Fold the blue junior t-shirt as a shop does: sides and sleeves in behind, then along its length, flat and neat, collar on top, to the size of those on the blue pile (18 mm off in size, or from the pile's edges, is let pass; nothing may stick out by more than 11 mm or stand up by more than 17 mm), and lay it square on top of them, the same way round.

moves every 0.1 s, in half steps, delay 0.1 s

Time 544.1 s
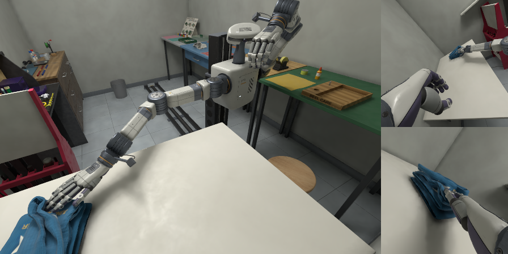C535 R401640335474587458446451431030t556604574i527644597m504653602r482645597l460623585e450609451 L554556421483597481568525569022t515472624i521434625m504435625r487433621l472432609e620541512

R488500500500506500500
R488500500502506499500
R487502498502506499500
R489500497500504500500
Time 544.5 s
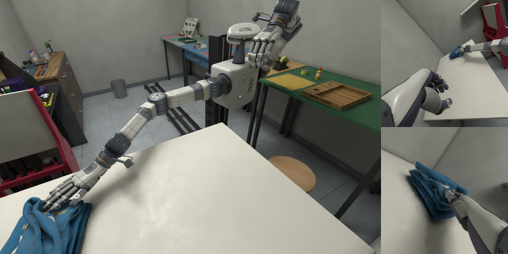C535 R399640335472587459444451433030t556604574i527644597m505653602r482645597l460623585e451609450 L554556421483597481568525569022t515472624i521434625m504435625r487433621l472432609e620541512

R490500499500504500500
R490500499500504500500
R490500499500506500500
R492500498500506500500
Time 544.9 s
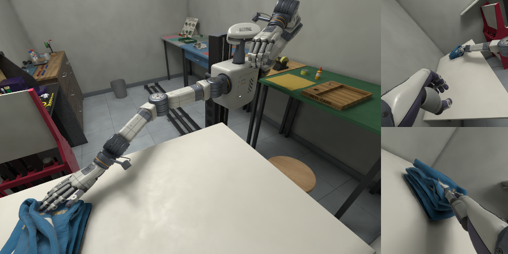C535 R397640334472587461442452434030t556604574i527644597m505653602r482645597l460623585e452609448 L554556421483597481568525569022t515472624i521434625m504435625r487433621l472432609e620541512

hold
hold
hold
hold
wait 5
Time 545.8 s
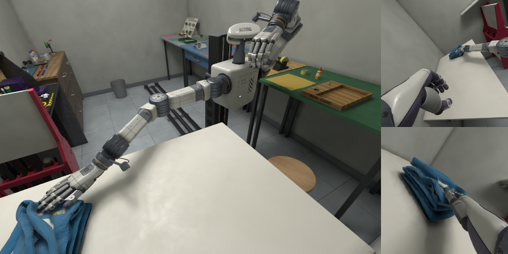C535 R396640334470587461441452436030t556604574i527644597m505653602r482645597l460623585e453609447 L554556421483597481568525569022t515472624i521434625m504435625r487433621l472432609e620541512

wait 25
R496500500
R491500500
R488500500
R487502498
R487502498
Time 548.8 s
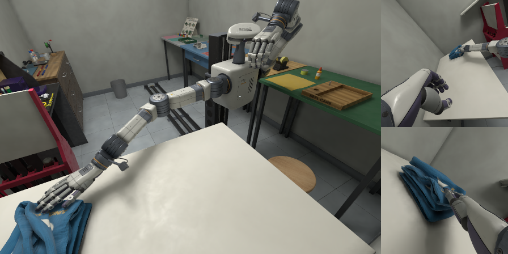C535 R395640334471587461441452436030t556604574i527644597m505653602r482645597l460623585e453609446 L554556421483597481568525569022t515472624i521434625m504435625r487433621l472432609e620541512

R487502498
R486500499
R486500499
R486500499
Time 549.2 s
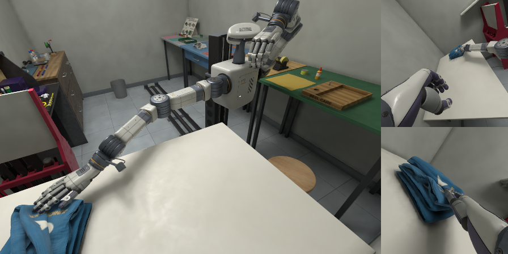C535 R392640334471587461441452436030t556604574i527644597m505653602r482645597l460623585e454609444 L554556421483597481568525569022t515472624i521434625m504435625r487433621l472432609e620541512

R487500501
R484500500500502500500
R486500499
R486502499
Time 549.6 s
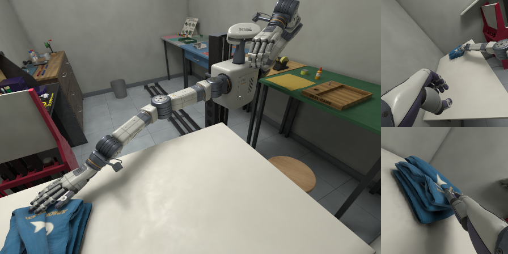C535 R389640334471587461440452436030t556604574i527644597m504653602r482645597l460623585e456609441 L554556421483597481568525569022t515472624i521434625m504435625r487433621l472432609e620541512

R488502500
R488502500
R490500499
hold
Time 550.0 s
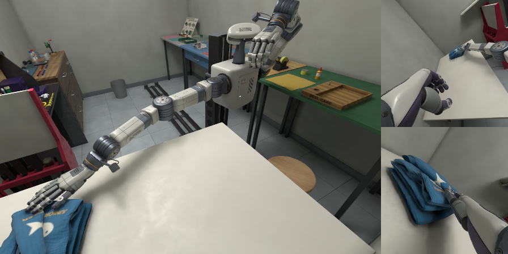C535 R387641334470587462440452436030t556604574i527644597m504653602r482645597l460623585e459610438 L554556421483597481568525569022t515472624i521434625m504435625r487433621l472432609e620541512

hold
hold
R507498508502500499500
R513494516
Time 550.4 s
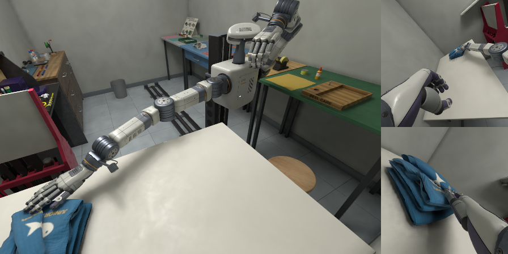C535 R386641334470587462440452436030t556604574i527644597m505653602r482645597l460623585e460610437 L554556421483597481568525569022t515472624i521434625m504435625r487433621l472432609e620541512

R515490523
R518486524e459504555
R522484522e467506548
R525484520e472506543
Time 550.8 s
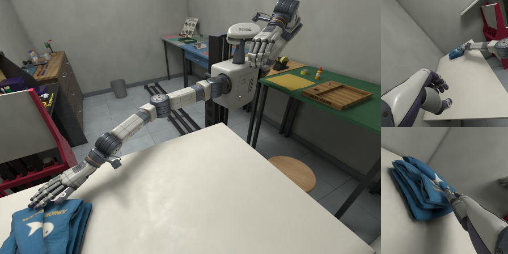C535 R389639337470588462440452436030t556604574i527644597m504653602r482645597l460623585e453609446 L554556421483597481568525569022t515472624i521434625m504435625r487433621l472432609e620541512

R525482520502498499500e478502538
R527482519504498500500e481500531
R529480516e486500524
R534478511505500497500e490498519
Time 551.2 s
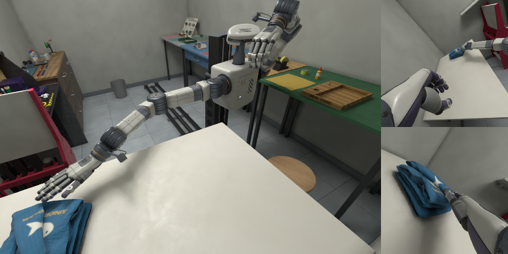C535 R393636341471588463440453435030t556604574i527644597m504653602r482645597l460623585e449610453 L554556421483597481568525569022t515472624i521434625m504435625r487433621l472432609e620542512

R534476508507498496500e495498512
R536474507507498496500e498498505
R537474505507498496500
R540474503509498495500
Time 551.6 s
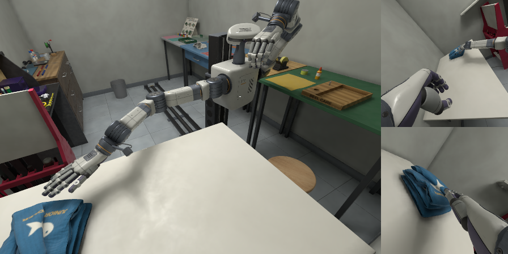C535 R400632343472590466440456433030t556604574i527644597m504653602r482645597l460623585e447610456 L554556421483597481568525569022t515472624i521434625m504435625r487433621l472432609e620541512

R538472499510496494500
R537472497510496494500
R535472497509496495500
R534474495509498495500
